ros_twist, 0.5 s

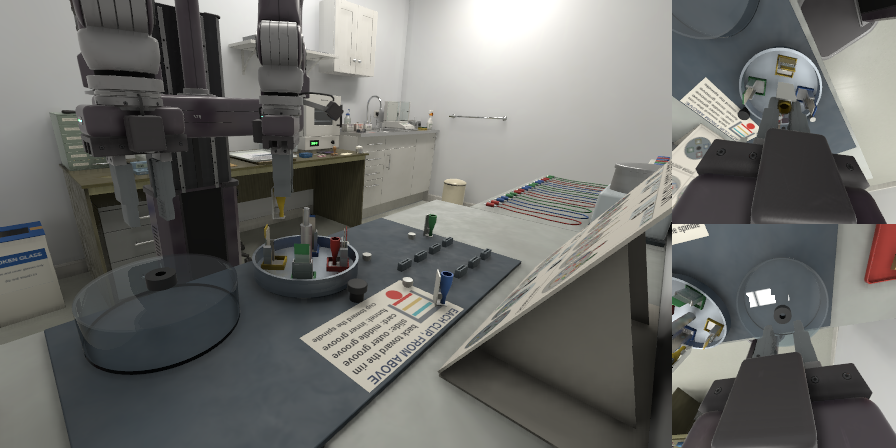R 385 -274 1001, 0 0 -100, 0 -100 0, 28. L 357 -47 992, 0 1 -100, -71 71 1, 18. Base. Camera 815 -388 1129, -65 68 -34, 72 70 3

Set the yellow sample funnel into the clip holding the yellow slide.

right_twist: {linear: {x: 0.000, y: 0.000, z: 0.000}, angular: {x: 0.00, y: 0.00, z: 0.00}}
right_gripper: {position: 0.028}
left_twist: {linear: {x: -0.002, y: -0.003, z: -0.061}, angular: {x: 0.00, y: 0.00, z: -0.02}}
left_gripper: {position: 0.014}
cmd_vel: {linear: {x: 0.000, y: 0.000}, angular: {z: 0.000}}
